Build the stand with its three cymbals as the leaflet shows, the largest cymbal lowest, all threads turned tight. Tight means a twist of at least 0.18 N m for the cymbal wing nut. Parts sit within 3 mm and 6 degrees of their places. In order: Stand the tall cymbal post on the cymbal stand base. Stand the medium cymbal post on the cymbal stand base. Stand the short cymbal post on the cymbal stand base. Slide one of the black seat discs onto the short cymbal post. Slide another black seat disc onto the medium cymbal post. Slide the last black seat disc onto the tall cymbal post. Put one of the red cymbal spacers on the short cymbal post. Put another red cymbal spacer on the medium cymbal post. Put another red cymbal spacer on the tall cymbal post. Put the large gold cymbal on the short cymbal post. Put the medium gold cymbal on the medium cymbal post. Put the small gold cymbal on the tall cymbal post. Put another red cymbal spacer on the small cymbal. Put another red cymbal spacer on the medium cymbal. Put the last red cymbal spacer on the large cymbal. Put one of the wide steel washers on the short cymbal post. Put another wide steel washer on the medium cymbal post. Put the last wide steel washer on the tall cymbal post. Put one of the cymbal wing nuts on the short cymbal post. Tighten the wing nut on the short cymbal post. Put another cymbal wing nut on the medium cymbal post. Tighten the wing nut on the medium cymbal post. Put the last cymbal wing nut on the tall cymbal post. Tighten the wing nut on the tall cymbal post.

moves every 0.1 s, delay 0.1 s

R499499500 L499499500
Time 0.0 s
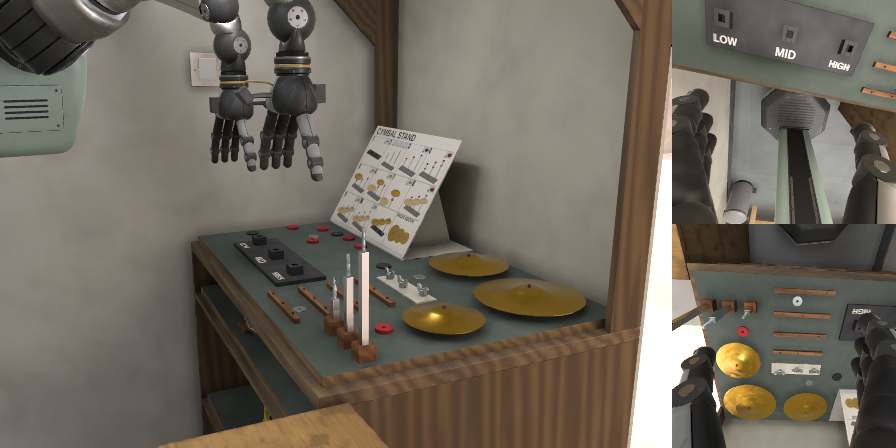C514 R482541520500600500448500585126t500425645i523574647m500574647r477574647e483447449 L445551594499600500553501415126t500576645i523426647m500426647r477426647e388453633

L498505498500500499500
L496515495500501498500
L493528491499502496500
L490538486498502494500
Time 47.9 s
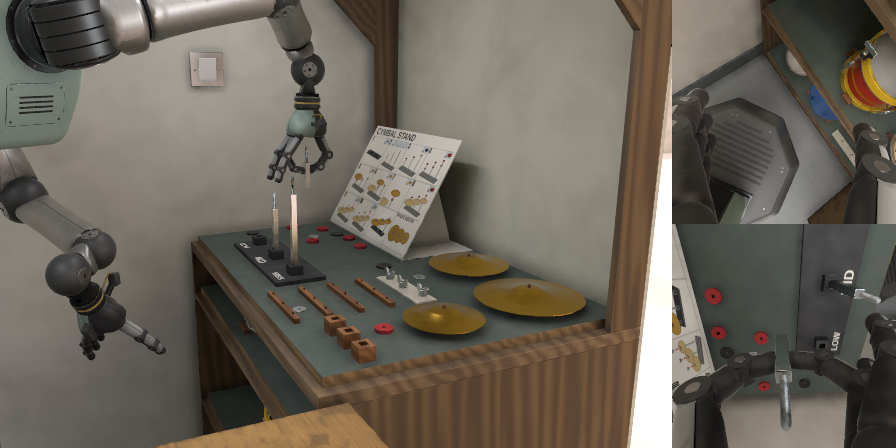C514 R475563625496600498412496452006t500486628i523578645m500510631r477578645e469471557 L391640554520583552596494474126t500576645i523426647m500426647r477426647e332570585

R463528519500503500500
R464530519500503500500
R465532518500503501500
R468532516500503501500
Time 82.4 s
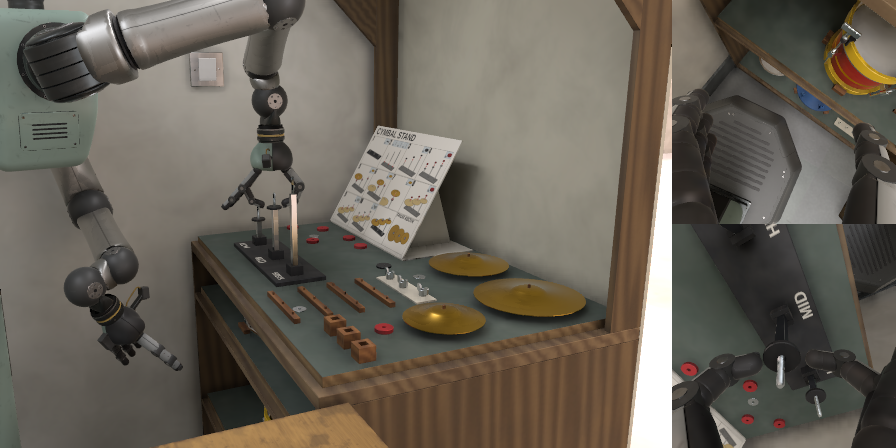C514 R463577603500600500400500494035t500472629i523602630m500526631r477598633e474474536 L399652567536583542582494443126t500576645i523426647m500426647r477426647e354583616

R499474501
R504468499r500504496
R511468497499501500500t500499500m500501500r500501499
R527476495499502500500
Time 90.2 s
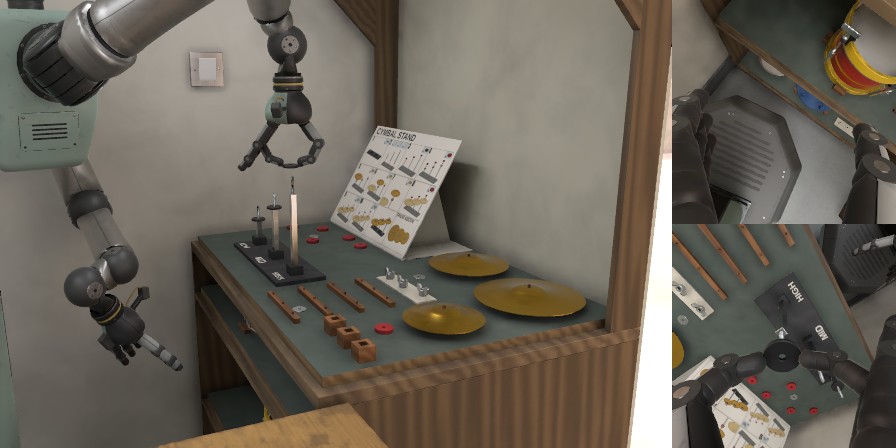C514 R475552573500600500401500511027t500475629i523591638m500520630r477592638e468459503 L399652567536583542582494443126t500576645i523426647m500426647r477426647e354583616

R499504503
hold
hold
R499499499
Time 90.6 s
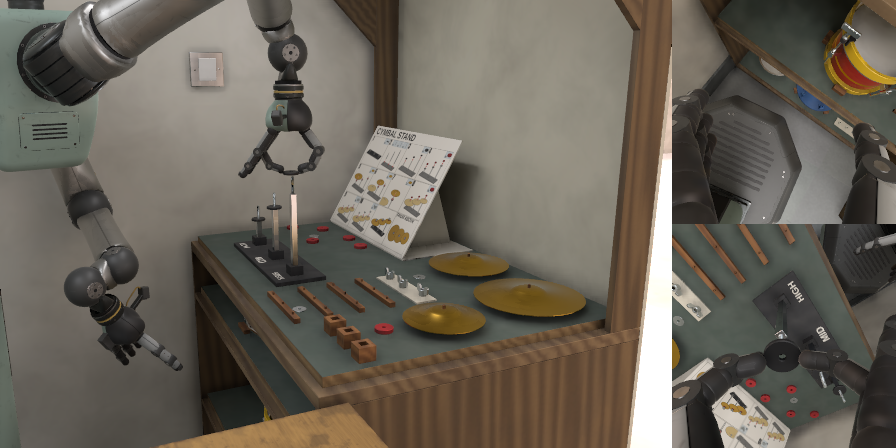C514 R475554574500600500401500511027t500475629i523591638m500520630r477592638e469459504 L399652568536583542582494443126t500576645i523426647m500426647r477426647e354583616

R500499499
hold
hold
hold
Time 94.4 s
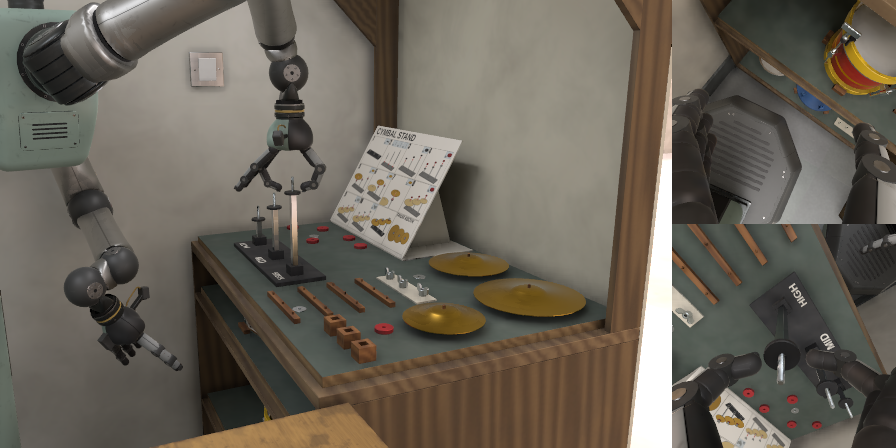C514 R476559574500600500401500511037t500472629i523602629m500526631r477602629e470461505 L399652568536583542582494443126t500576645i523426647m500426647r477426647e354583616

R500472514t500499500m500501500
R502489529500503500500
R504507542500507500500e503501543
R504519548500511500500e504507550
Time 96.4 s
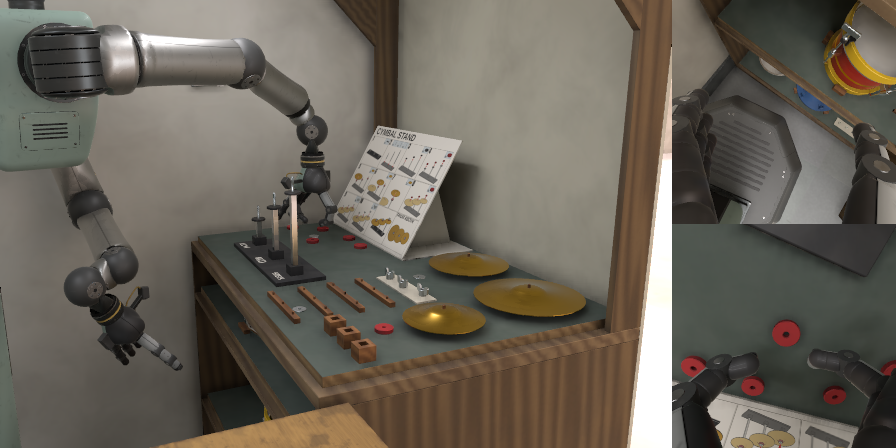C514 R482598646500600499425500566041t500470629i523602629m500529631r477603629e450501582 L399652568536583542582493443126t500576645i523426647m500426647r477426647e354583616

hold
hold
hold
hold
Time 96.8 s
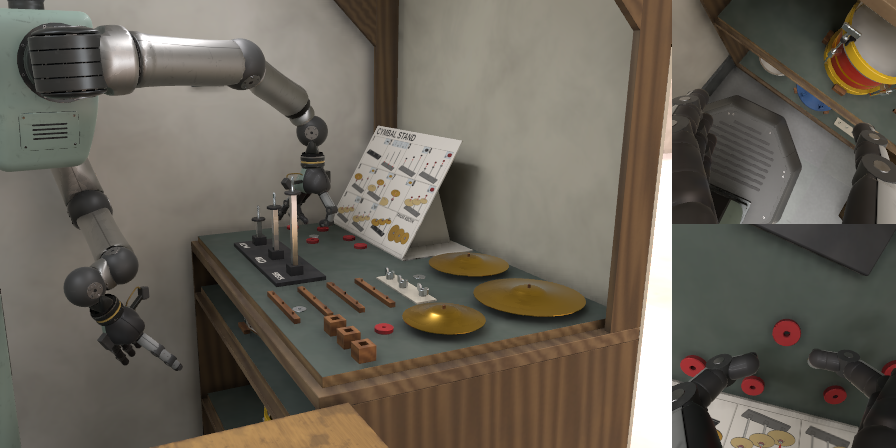C514 R482598646500600500425500566041t500470629i523602629m500529631r477603629e450501582 L399652568536583542582494443126t500576645i523426647m500426647r477426647e354583616

R499499498
hold
hold
hold
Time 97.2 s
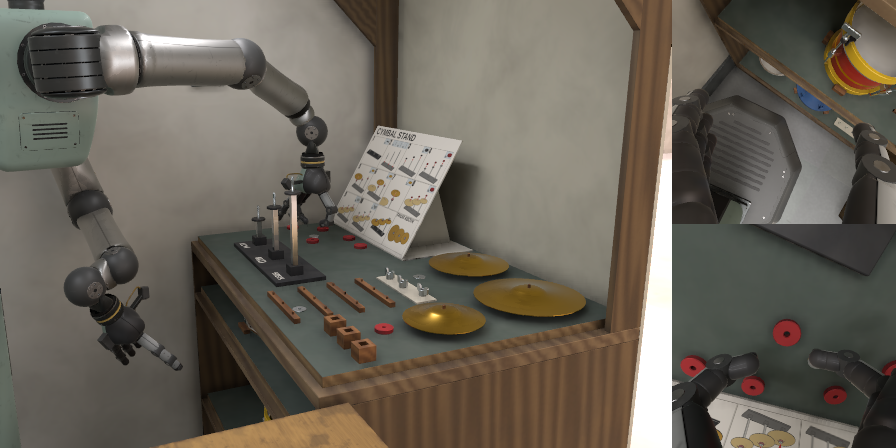C514 R482598646500600500425501566041t500470629i523602629m500529631r477603629e451501581 L399652568536583542582494443126t500576645i523426647m500426647r477426647e354583616

R497508499
R496517500
R495520500
R496518500
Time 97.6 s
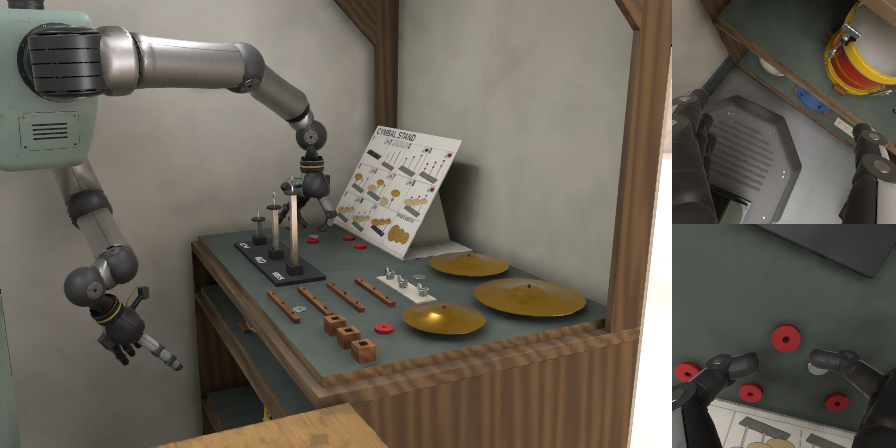C514 R482603646500600499425501566041t500470629i523602629m500529631r477603629e449505582 L399652568536583542582494443126t500576645i523426647m500426647r477426647e354583616

R497514499
R498510499
R498505499
hold
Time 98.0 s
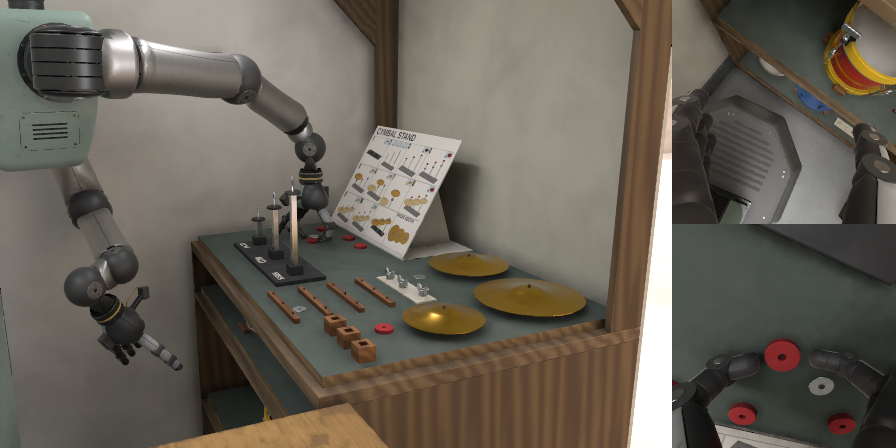C514 R481609646500600499425500566041t500470629i523602629m500529631r477603629e448509583 L399652568536583542582494443126t500576645i523426647m500426647r477426647e354583616

hold
Rt500503500m500499500
Rt500506500m500495500
hold
Rm500495500
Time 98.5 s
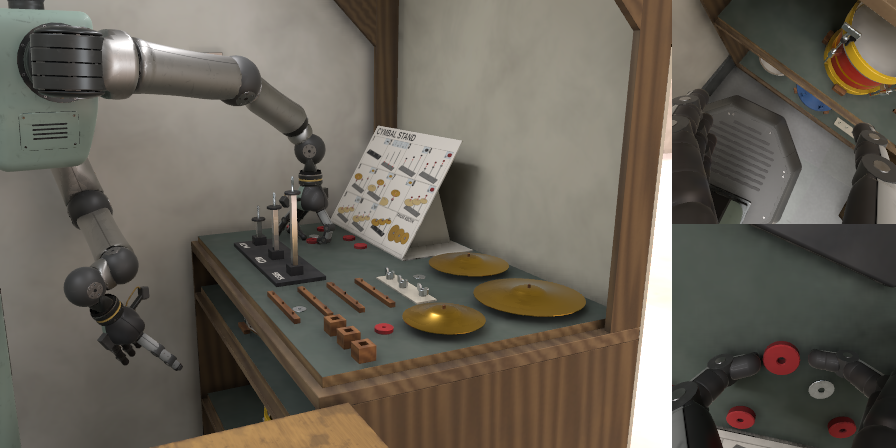C514 R481609646500600500425500566035t500473629i523602629m500526630r477603629e448509583 L399652568536583542582494443126t500576645i523426647m500426647r477426647e354583616

Rm500495500
Rt500502500m500495500
R499499499t500503500m500495500
Rt500499499m500499499
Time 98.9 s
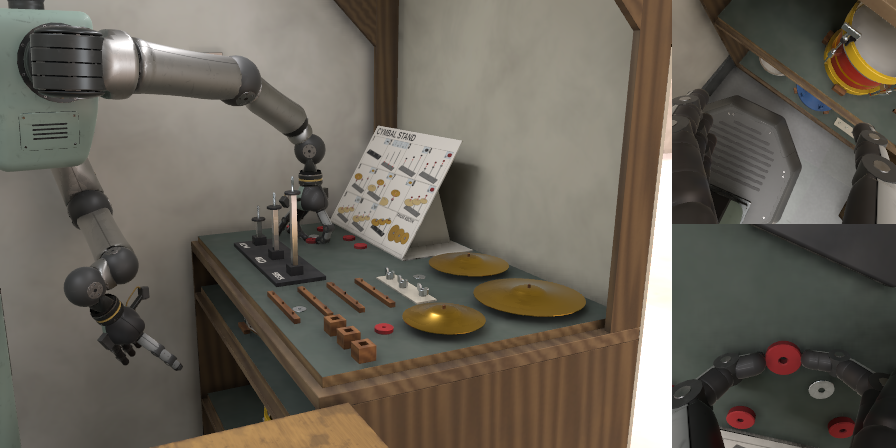C514 R481609646500600500425500566027t500476629i523602629m500521631r477603629e448509583 L399652568536583542582494443126t500576645i523426647m500426647r477426647e354583616

Rt500501499i500497503m500496498r500496504
Ri500494505r500494505
Rt500503499i500494505m500495498r500494505
Rt500504499i500494505r500494505
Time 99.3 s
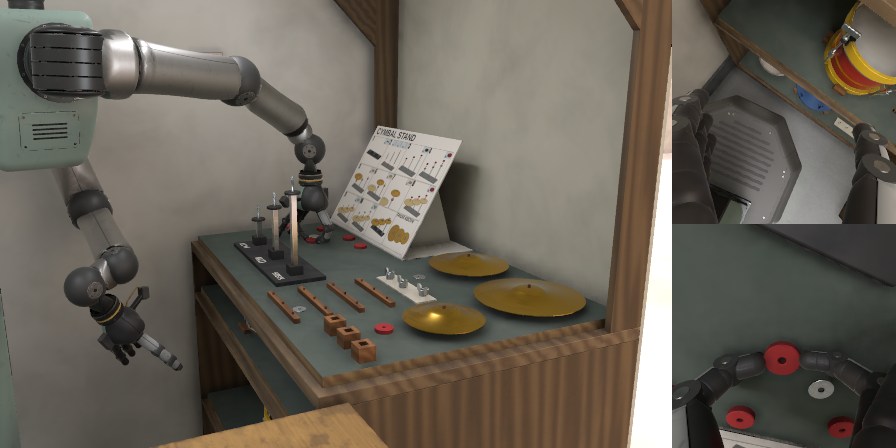C514 R481609646500600500425500566027t500475629i523599632m500520630r477599632e448509583 L399652568536583542582494443126t500576645i523426647m500426647r477426647e354583616

Ri500494505m500495499r500494505
Ri500494505r500494505
Ri500494505r500494505
Ri500494505r500493505
R500495497
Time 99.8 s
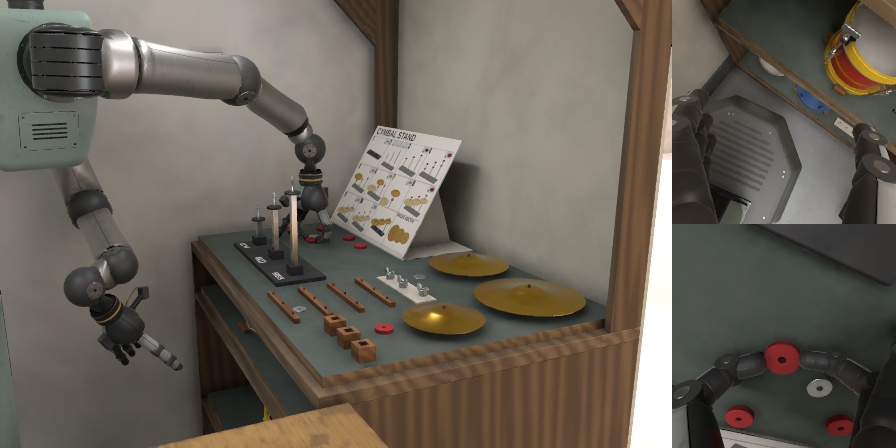C514 R481609646499600500424499566026t500476629i523597634m500520630r477597634e448509583 L399652568536583542582494443126t500576645i523426647m500426647r477426647e354583616

R500488497
R499479498r500494504
R497471498500499500500r500495503
R488468495500494500500
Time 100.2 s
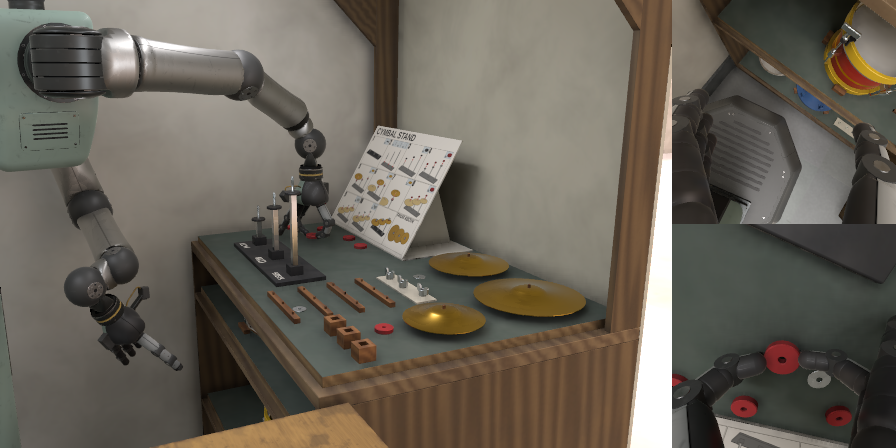C514 R481602646500600500424500566026t500476629i523592638m500520630r477590639e451502581 L399652568536583542582494443126t500576645i523426647m500426647r477426647e354583616

R477469491500488500500r500496502
R470470489500484500500r500496502
R468471488500483500500
R466472488500482501500r500496502
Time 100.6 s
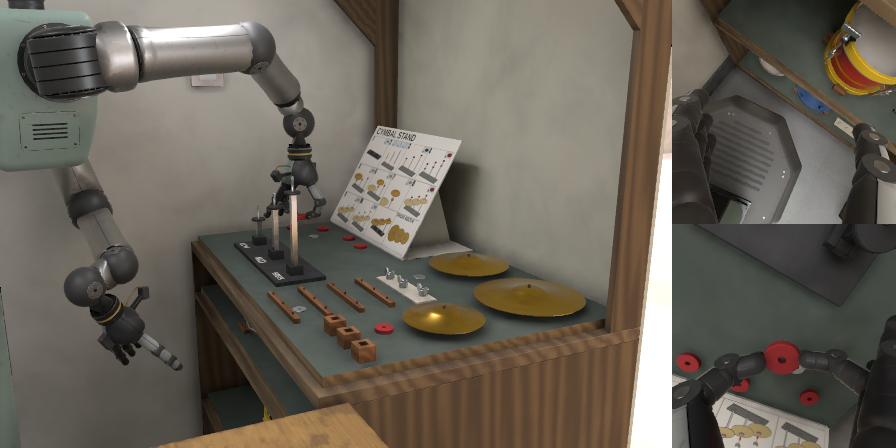C514 R471590642501600500414500550026t500476629i523592638m500520630r477585642e458488572 L399652568536583542582494443126t500576645i523426647m500426647r477426647e354583616

R467472488499482501500
R468472488499482500500
R467473489500483501500
R472476490500485501500
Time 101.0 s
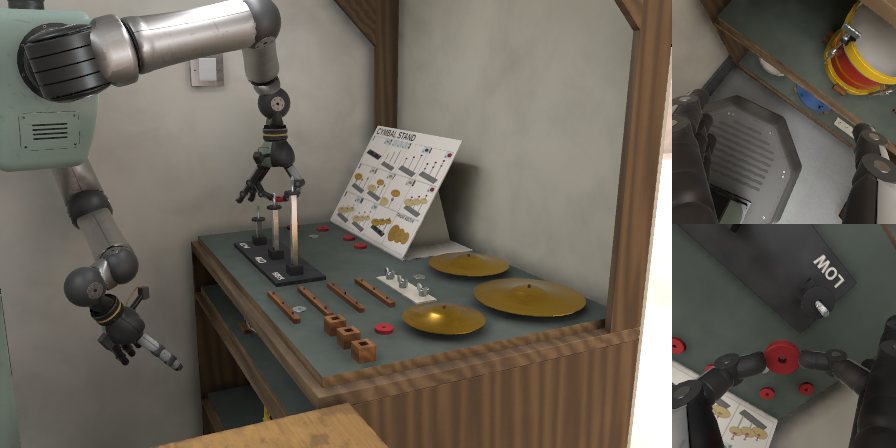C514 R457578637501600500403501525026t500476629i523592638m500520630r477582643e460478566 L399652568536583542582494443126t500576645i523426647m500426647r477426647e354583616

R478481492499488501500
R487489495499493500500
hold
hold
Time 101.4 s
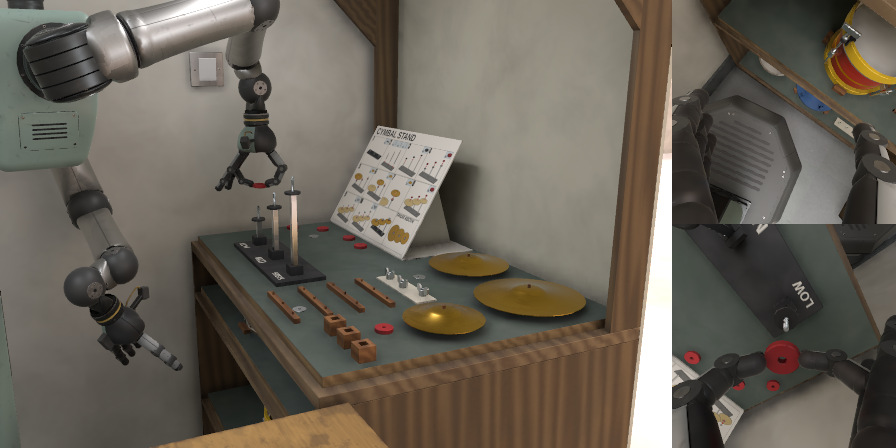C514 R450571634501600500401501511026t500476629i523592638m500520630r477582643e460473565 L399652568536583542582494443126t500576645i523426647m500426647r477426647e354583616

hold
hold
hold
R497507496
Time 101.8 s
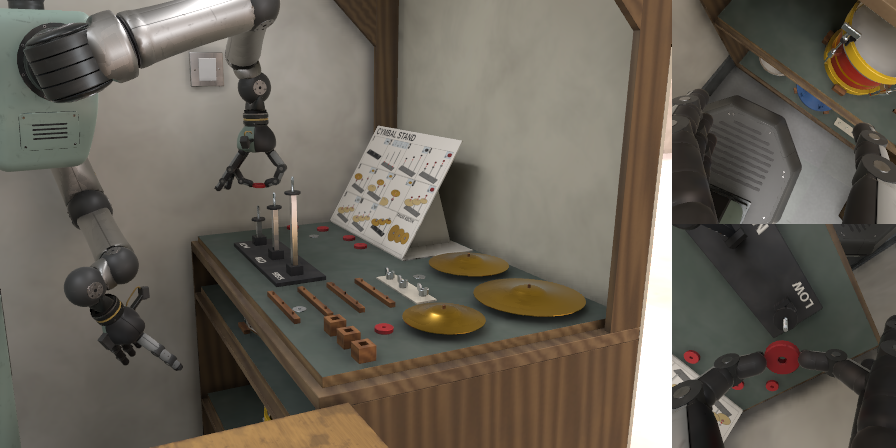C514 R450572634500600500401501511026t500476629i523592638m500520630r477582643e460474565 L399652568536583542582494443126t500576645i523426647m500426647r477426647e354583616

R495516493
R496519493
R497517496
R498513500
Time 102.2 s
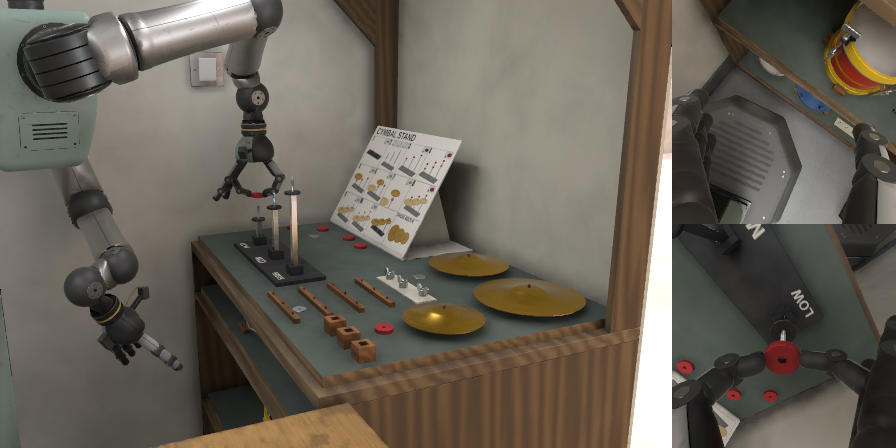C514 R449579632500600500401500511026t500476629i523592638m500520630r477582643e462478565 L399652568536583542582494443126t500576645i523426647m500426647r477426647e354583616

R499509503
R499505503
hold
hold
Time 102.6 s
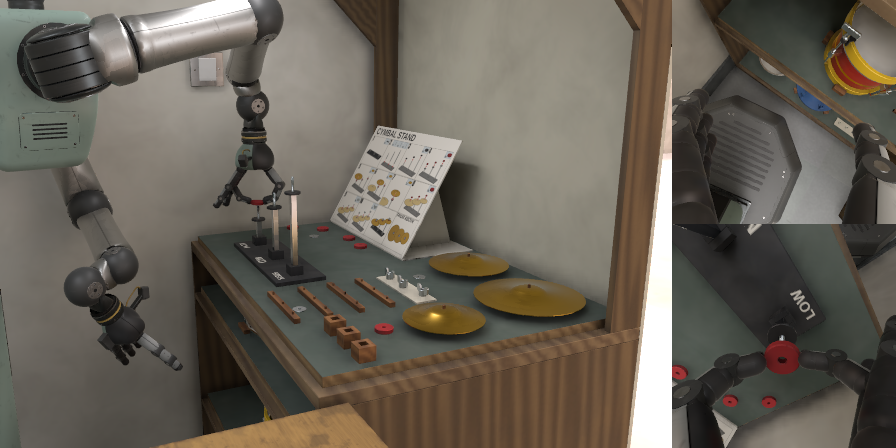C514 R449582633500600500401500511026t500476629i523592638m500520630r477582643e461480566 L399652568536583542582494443126t500576645i523426647m500426647r477426647e354583616

hold
R500499499e499497500
R501499498
hold
hold
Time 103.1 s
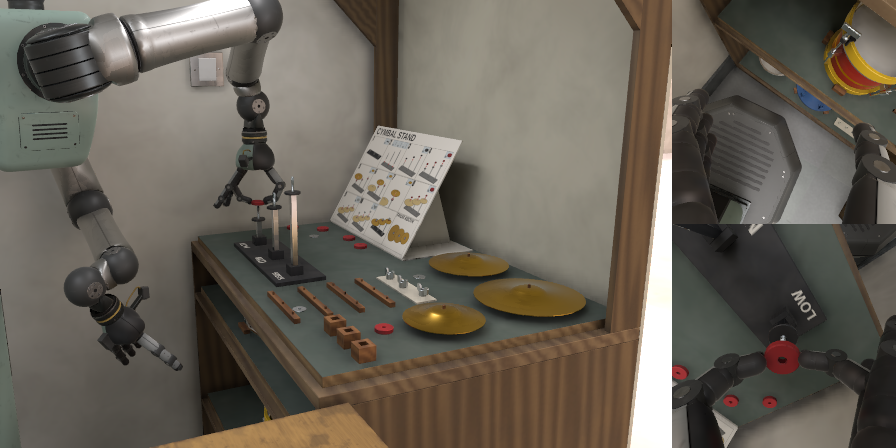C514 R449582632500600500401501511026t500476629i523592638m500520630r477582643e461479566 L399652568536583542582494443126t500576645i523426647m500426647r477426647e354583616

hold
R498500500
R498500501
R498501501
R499502501
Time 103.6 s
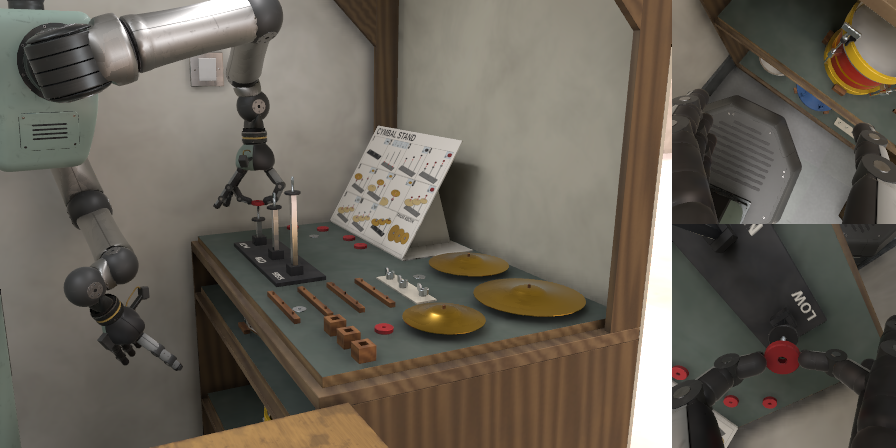C514 R449582633500600500401500511026t500476629i523592638m500520630r477582643e461479566 L399652568536583542582494443126t500576645i523426647m500426647r477426647e354583616

R499502501
R499501501
hold
R499500500
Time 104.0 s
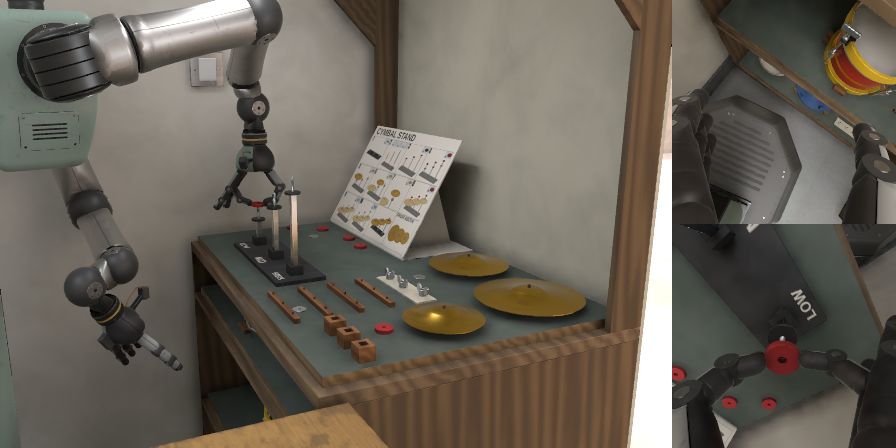C514 R449583633500600500401500511026t500476629i523592638m500520630r477582643e461480567 L399652568536583542582494443126t500576645i523426647m500426647r477426647e354583616

hold
hold
R499502499
R499506499
R499509499
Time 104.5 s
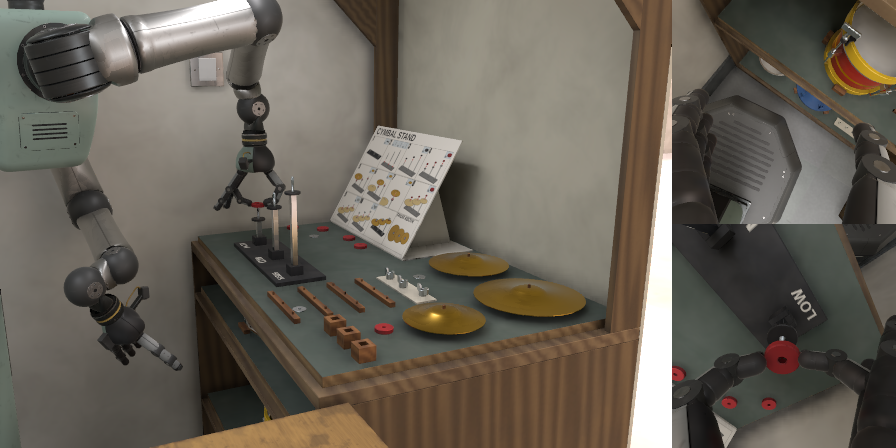C514 R449584633500600500401500511026t500476629i523592638m500520630r477582643e461481567 L399652568536583542582494443126t500576645i523426647m500426647r477426647e354583616

R499510499
R499511499
R499512499t500503499m500496499
R499507499t500501500m500499500
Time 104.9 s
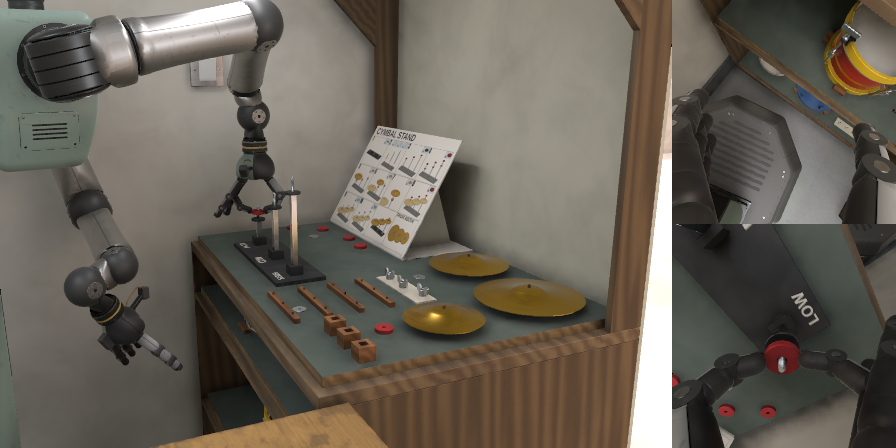C514 R449589633500600500401500511026t500476629i523592638m500520631r477582643e461484568 L399652568536583542582494443126t500576645i523426647m500426647r477426647e354583616

Rt500499500m500501500
hold
Rt500499500
Rt500498500m500501500
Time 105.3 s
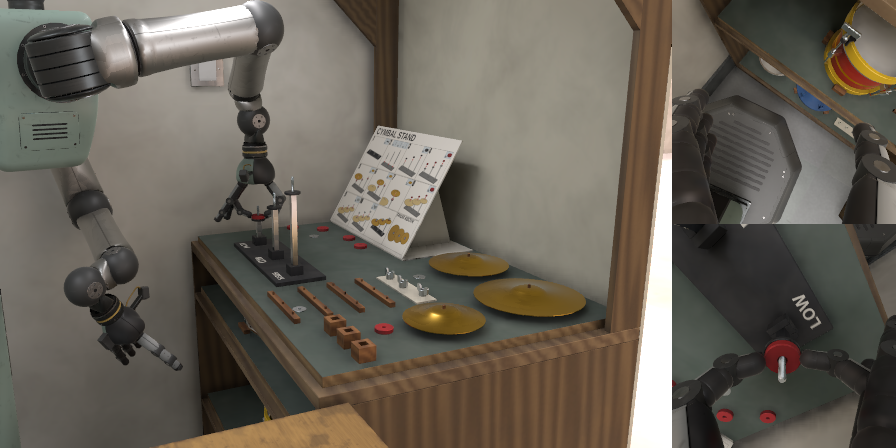C514 R449590633500600500401500511028t500475629i523592638m500521631r477582643e461485568 L399652568536583542582494443126t500576645i523426647m500426647r477426647e354583616

Rt500496500m500503500
Rt500495500m500504500
Rt500498500i500503497m500504500r500507496
Ri500506495r500513492
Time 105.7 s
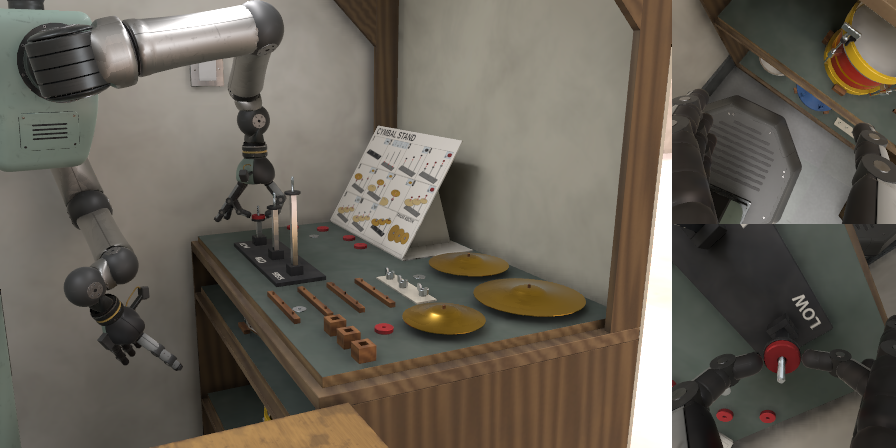C514 R449590633500600500401500511035t500471629i523592638m500524631r477582643e461485568 L399652568536583542582494443126t500576645i523426647m500426647r477426647e354583616

Rt500501500i500508494r500513491
Ri500508494r500511492
Rr500508494
Ri500503497r500507495
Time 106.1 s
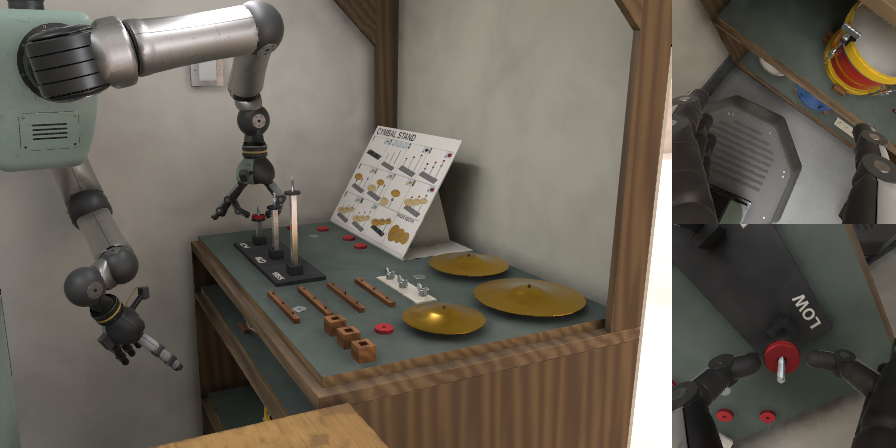C514 R449590633500600500401500511036t500472629i523601631m500526631r477597633e461485568 L399652568536583542582494443126t500576645i523426647m500426647r477426647e354583616

hold
Ri500502498
Ri500504497
R499498500
R499487500i500502498
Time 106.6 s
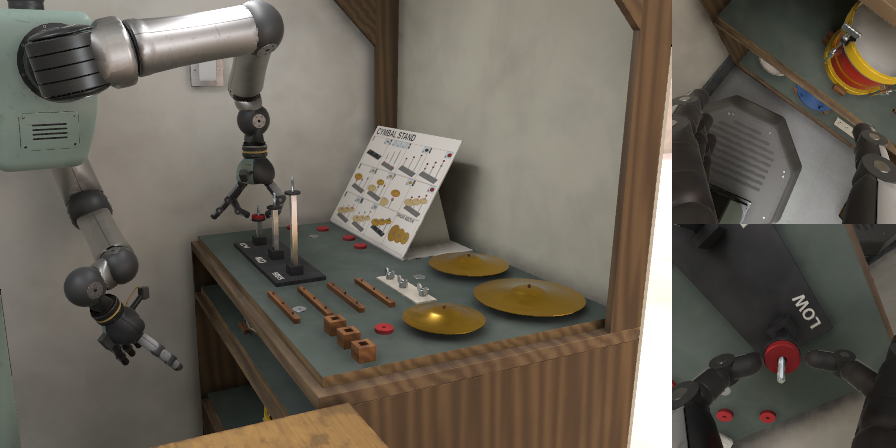C514 R449590633500600500401500511036t500472629i523602630m500526631r477602629e461484568 L399652568536583542582494443126t500576645i523426647m500426647r477426647e354583616

R500474500
R507469499501499500500
R516470498m500501500
R530476495502499500500
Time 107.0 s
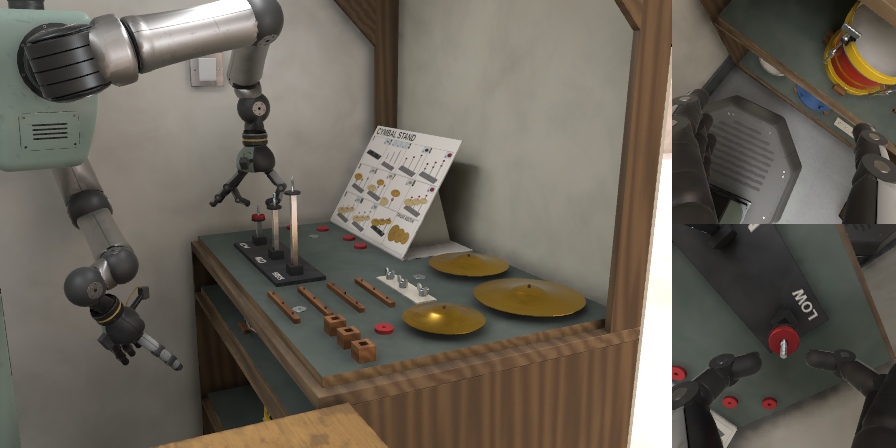C514 R451580633500600501400500510036t500472629i523603629m500526631r477602629e462478564 L399652568536583542582494443126t500576645i523426647m500426647r477426647e354583616

R542484494504498500500t500499500e509490481
R548493494504497500500e509495482
R548500493504497500500m500501500e509503485
R546510493504497500500e509510488
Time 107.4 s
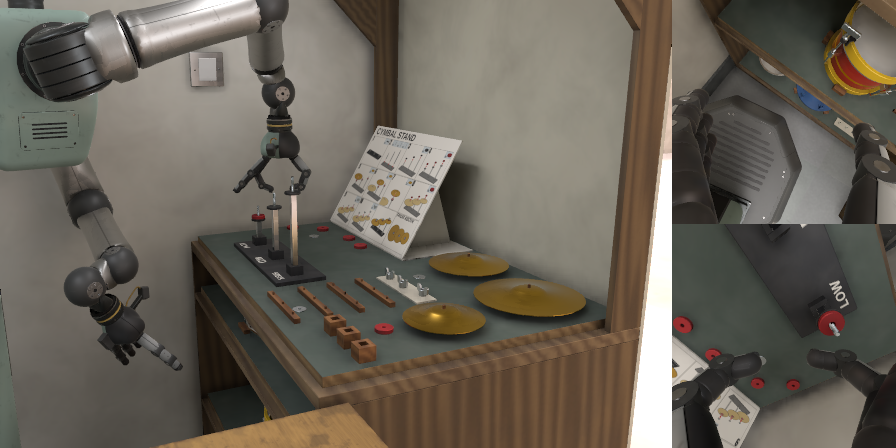C514 R470574631500600506400499507037t500471629i523603629m500527631r477602629e466476556 L399652567536583542582494443126t500576645i523426647m500426647r477426647e354583616

R542517494504497500500
R534519496504498500500
R526517496503499500500
R513510498
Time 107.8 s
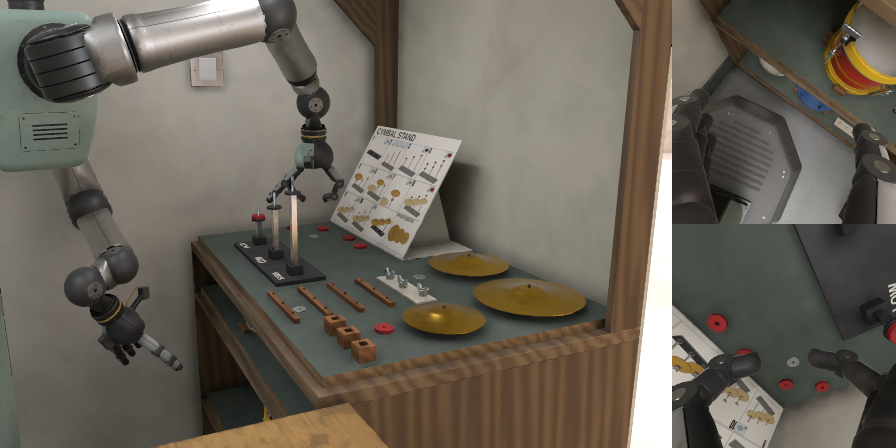C514 R487581629499599511400498503038t500471629i523603629m500528631r477602629e469482553 L399652568536583542582494443126t500576645i523426647m500426647r477426647e354583616

R503502500
hold
hold
hold
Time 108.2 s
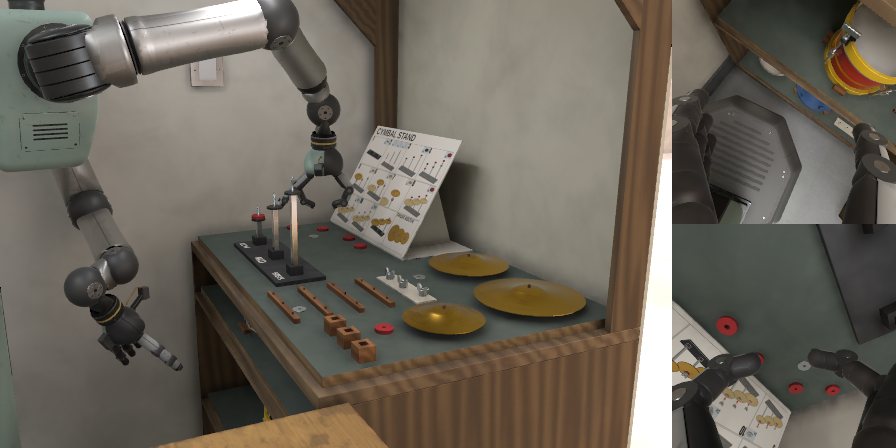C514 R489583629499599512400498503038t500471629i523603629m500528631r477602629e470482553 L399652568536583542582494443126t500576645i523426647m500426647r477426647e354583616

B500500501
B502499509
B506498524
B510497541
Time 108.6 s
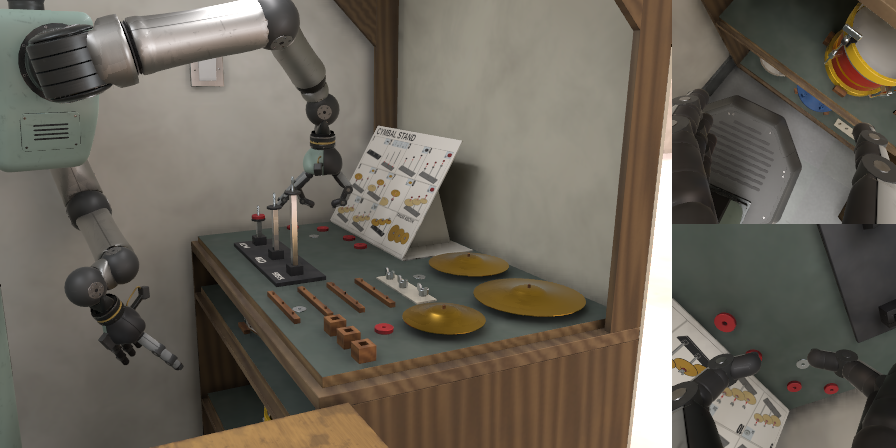C514 R488583633498599512400498500038t500471629i523603629m500528631r477602629e471482557 L399652569535583544584494445126t500576645i523426647m500426647r477426647e353583617

B514497555
B516497563
B516496566
B515496564
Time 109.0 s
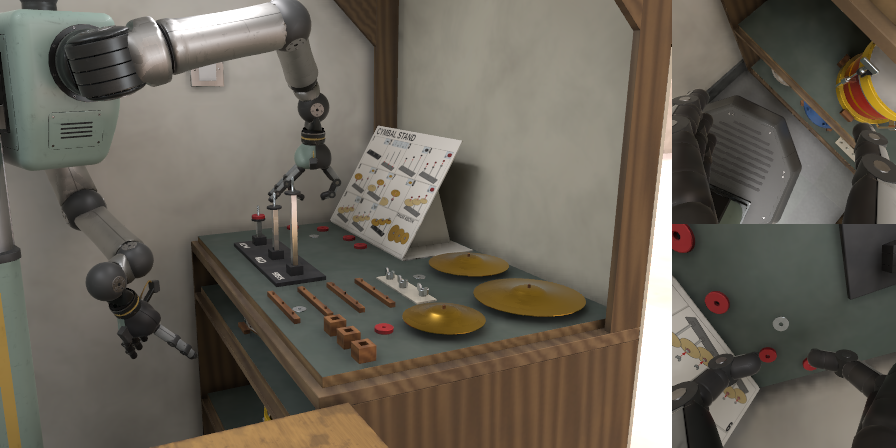C514 R478583661496599511402498482038t500471629i523603629m500528631r477602629e474482582 L403652582526583549592494461126t500576645i523426647m500426647r477426647e348583620

B514497557
B511498545
R499499499 B507498530
B503499513
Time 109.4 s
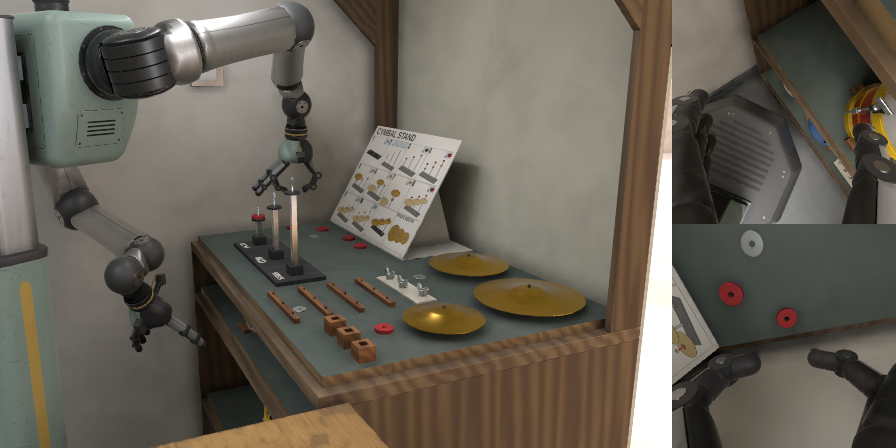C514 R466583680495599511405498468038t500471629i523603629m500528631r477602629e474482602 L403652591519583552596494474126t500576645i523426647m500426647r477426647e344583621

hold
hold
hold
hold
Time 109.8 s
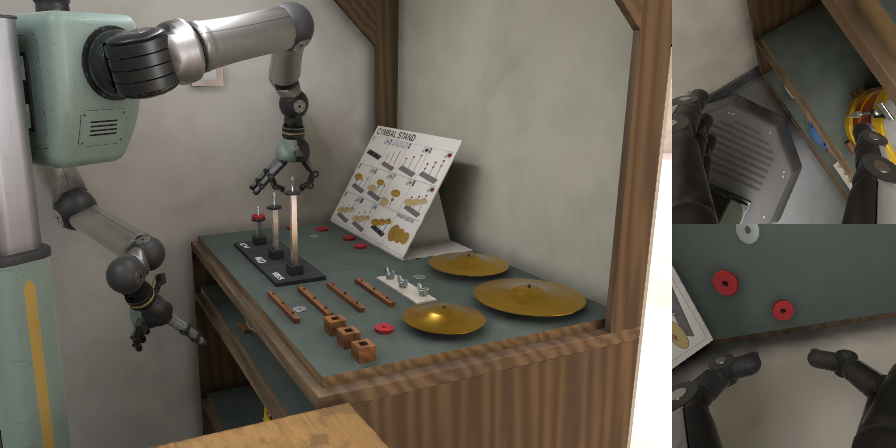C514 R466583680495599511405498468038t500471629i523603629m500528631r477602629e474482602 L403652591519583552597494475126t500576645i523426647m500426647r477426647e343583621

hold
hold
hold
R499505499t500499500
R500514499
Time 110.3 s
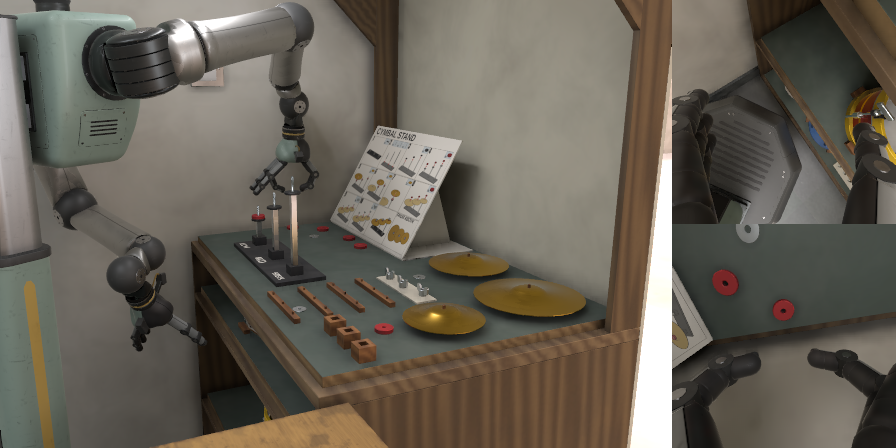C514 R466583680495599511405498468038t500471629i523603629m500528631r477602629e474483603 L403652591519583552597494475126t500576645i523426647m500426647r477426647e343583621

R500524498
R501529498t500499500m500501500
R500527497t500499500
R500519498
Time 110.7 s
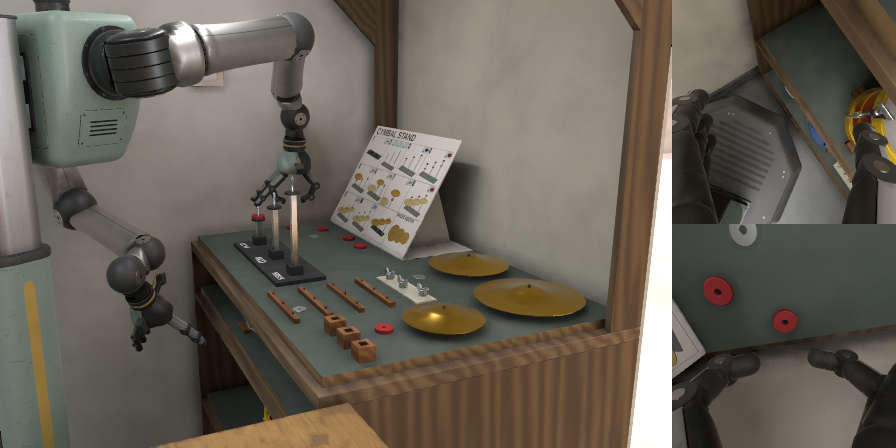C514 R467594680495599510405498468040t500470629i523603629m500528631r477602629e474490604 L403652591519583552597494475126t500576645i523426647m500426647r477426647e343583621

R499509499t500499500
hold
hold
hold
hold
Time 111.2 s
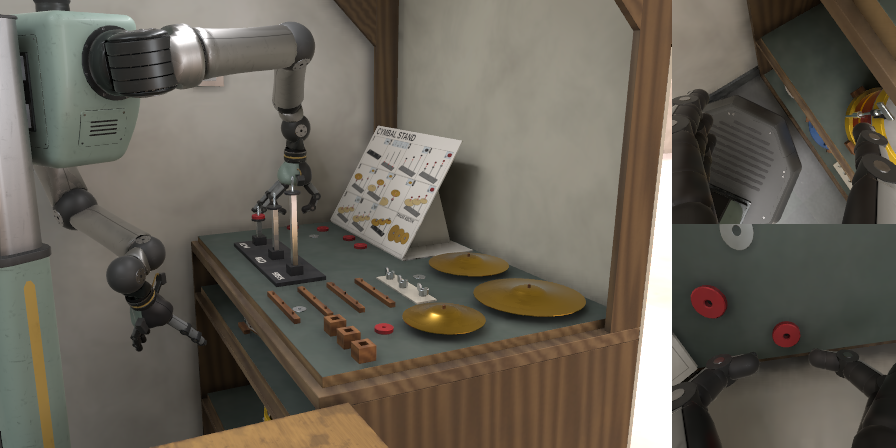C514 R467598680495599511405498468041t500470629i523603629m500528631r477602629e474492604 L403652591519583552597494475126t500576645i523426647m500426647r477426647e343583621

hold
R499499500
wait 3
R497508500
R495517500
R495521500
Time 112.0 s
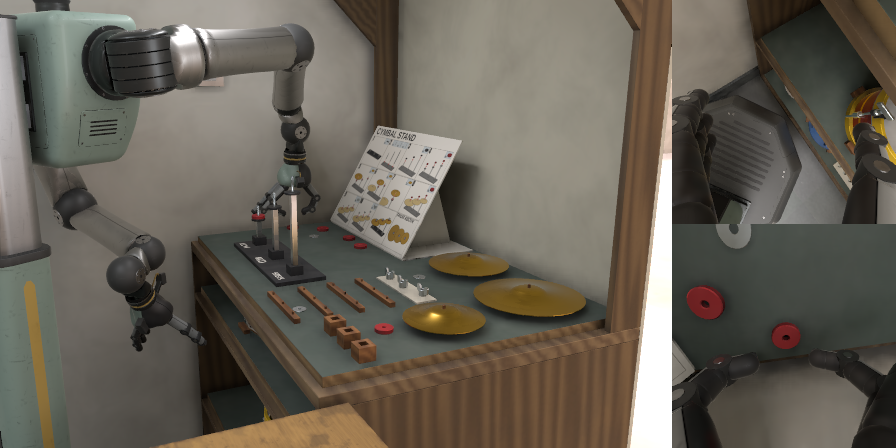C514 R466602680494599511405498468041t500470629i523603629m500528631r477602629e473494605 L403652591519583552597494475126t500576645i523426647m500426647r477426647e343583621

R496518501
R497514500
R499511499
R499505499
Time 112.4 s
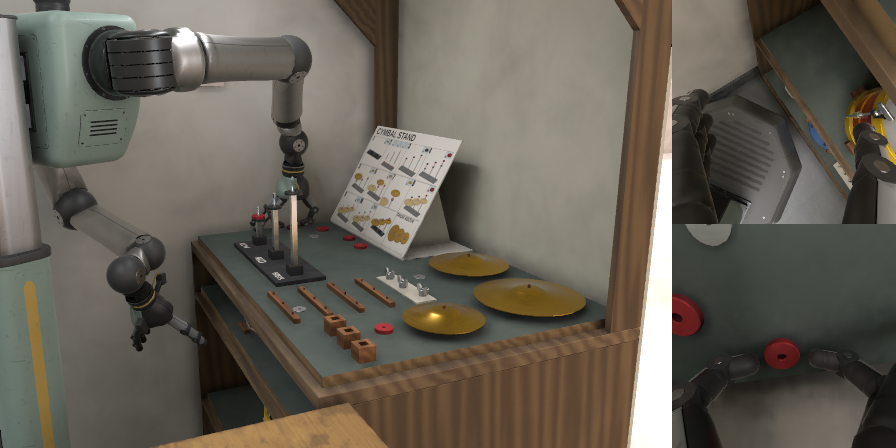C514 R465609680494599511405498468041t500470629i523603629m500528631r477602629e472499606 L403652591519583552597494475126t500576645i523426647m500426647r477426647e343583621

hold
Rt500502500m500498500
Rt500506500m500495500
hold
Rm500495500
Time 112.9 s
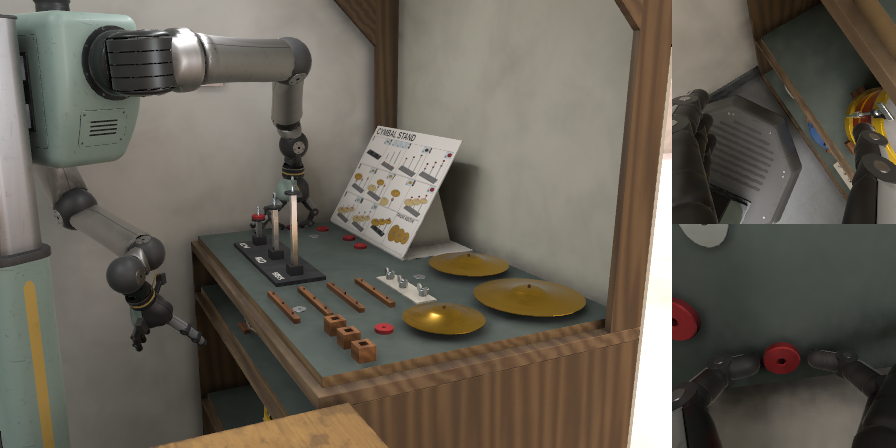C514 R465609680494599511405498468035t500472629i523603629m500526631r477602629e472499606 L403652591519583552597494475126t500576645i523426647m500426647r477426647e344583621

Rt500503500m500495500
Rm500495500
Rt500503500m500498500
Rt500499499i500499501m500498499
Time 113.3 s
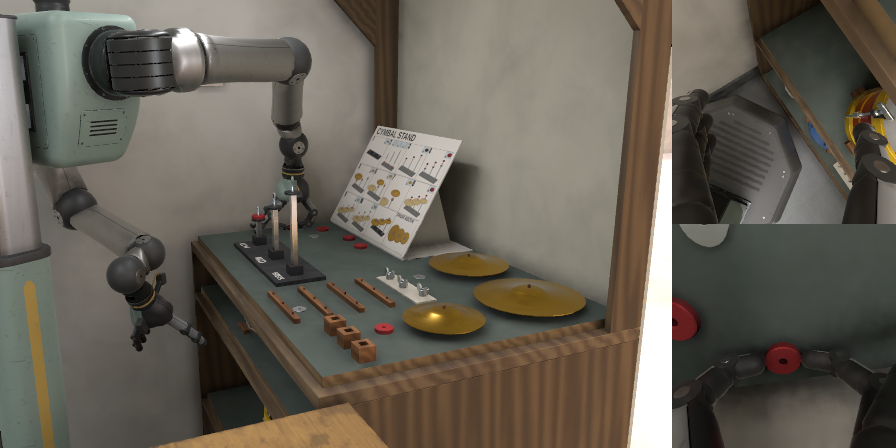C514 R465609680495599511405498468028t500476629i523603629m500522631r477602629e472499606 L403652591519583552597494475126t500576645i523426647m500426647r477426647e344583621

Rt500501498i500495505m500495497r500497503
Ri500494505r500494505
Rt500503499i500494505m500495498r500494505
Rt500502500i500494505m500497500r500494504
Ri500494505r500495504
